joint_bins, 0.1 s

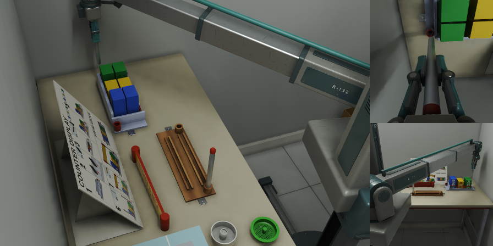R joints -56 97 286 286 0 -97 -46, 621 850 1071, -1 -1 -100, -98 -20 1, 14. Torso joints 691. Base. Camera -703 764 1963, 69 -13 -71, -15 -99 4

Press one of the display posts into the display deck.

128 126 128 128 128 130 128 0 128 128 128 128
